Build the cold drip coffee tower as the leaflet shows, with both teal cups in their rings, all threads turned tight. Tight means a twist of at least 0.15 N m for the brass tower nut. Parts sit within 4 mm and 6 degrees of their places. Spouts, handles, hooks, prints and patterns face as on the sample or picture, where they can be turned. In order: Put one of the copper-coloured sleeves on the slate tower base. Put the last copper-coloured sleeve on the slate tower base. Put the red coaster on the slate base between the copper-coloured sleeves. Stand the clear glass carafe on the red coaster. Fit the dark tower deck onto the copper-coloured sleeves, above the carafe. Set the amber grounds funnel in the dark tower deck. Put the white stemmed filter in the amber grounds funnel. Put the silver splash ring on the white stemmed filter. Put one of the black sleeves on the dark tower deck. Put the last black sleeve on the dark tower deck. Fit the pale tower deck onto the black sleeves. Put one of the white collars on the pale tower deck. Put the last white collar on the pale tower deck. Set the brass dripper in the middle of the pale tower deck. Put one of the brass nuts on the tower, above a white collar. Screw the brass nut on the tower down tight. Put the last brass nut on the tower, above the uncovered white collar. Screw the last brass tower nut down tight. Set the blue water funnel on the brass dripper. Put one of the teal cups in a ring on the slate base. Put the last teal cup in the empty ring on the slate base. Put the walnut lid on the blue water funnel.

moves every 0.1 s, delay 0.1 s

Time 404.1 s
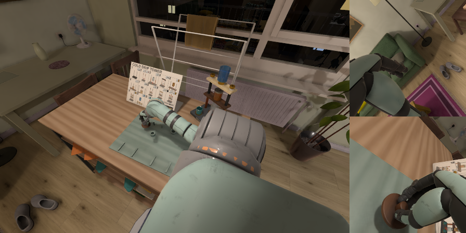C546 R460658394500600500429500570010t513530604i520552605m505552605e531618330 L359545217500600500589500454080t513510603i518411604m503410605e406531142 E437546

R536457509500507500500
R537459509500507500500
R537460510499508500500
R538460511499508499500
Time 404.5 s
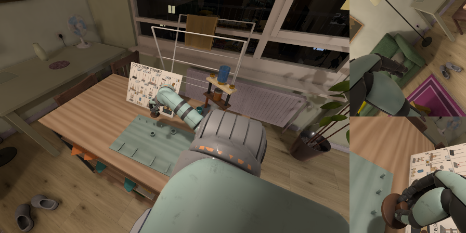C546 R476640398500600500437500578010t513530604i520552605m505552605e541615331 L359545217500600500589500454080t513510603i518411604m503410605e405531142 E437546

R538460511500508499500
R539460510500508500500
R540461510500508500500
R540462510500508500500e518484507
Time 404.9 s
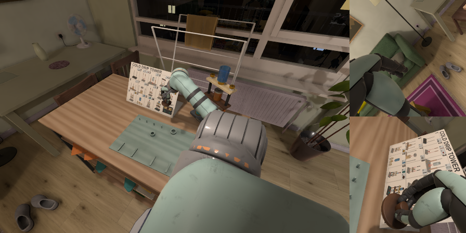C546 R492623403500600500447500585010t513530604i520552605m505552605e551609334 L359545217500600500589500454080t513510603i518411604m503410605e405531142 E437546

R540462510500508499500e517483507
R539462510500508499500
R540462510500508500500
R541464510500508500500
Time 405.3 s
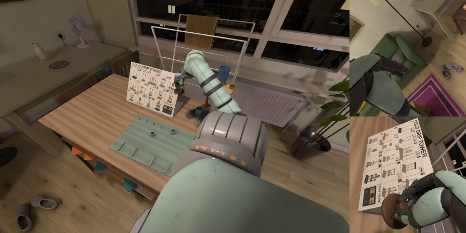C546 R510607408500600500457500590010t513530604i520552605m505552605e559600337 L359545217500600500589500454080t513510603i518411604m503410605e405531142 E437546

R541464511500508499500
R542465511500509499500
R542466511500509500500t501507498m500495498e511480505
R543466511500509500500e509480505
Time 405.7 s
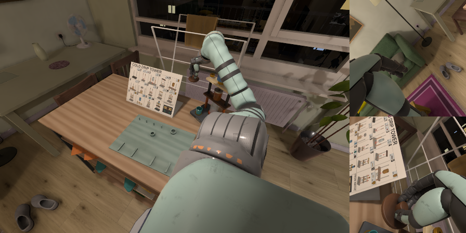C546 R528592413500600500469500595010t513530604i520552605m505552605e567590339 L359545217500600500589500454080t513510603i518411604m503410605e405531142 E437546

R543467511500509499500e508479505
R545470511500509499500
R546474512501510499500
R547480512501510499500
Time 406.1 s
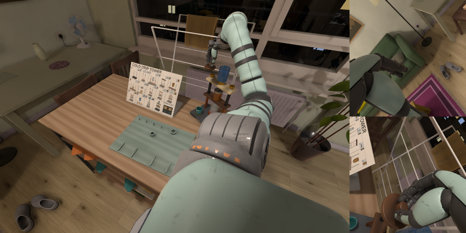C546 R547579418499600499482501598010t513530604i520552605m506552605e570582342 L359545217500600500589500454080t513510603i518411604m503410605e405531142 E437546

R545489512500509499500
R534503509500507499500
R521515505501505499500
R510515502
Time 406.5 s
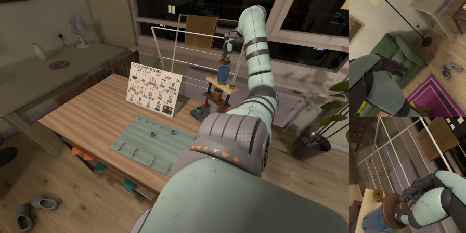C546 R564577423499600499494501600010t513530604i520552605m506552605e572577343 L359545217500600500589500454080t513510603i518411604m503410605e405531142 E437546

R503508500500501499500
R500502499
hold
hold
